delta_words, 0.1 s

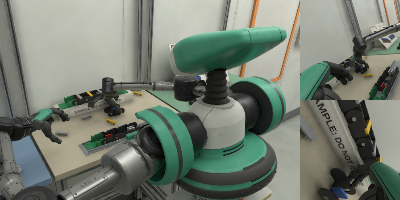R -147 649 1187, 44 85 30, -56 0 83, 63, tips 15 8 125, 24 86 126, 6 85 125, -10 40 66, -21 39 60. L -289 527 791, 44 80 42, -5 48 -87, 72, tips 15 -3 124, 24 -90 126, 6 -90 126, -10 -41 66, -21 -40 59. Base. Camera 1562, 2 45 89, 100 -4 0

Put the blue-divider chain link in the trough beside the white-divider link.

R close 19t500511500i500490500m500490500r500500500l500500500 L right 0 close 1t500499500i500500500m500500500r500500499l500500500 B500500500
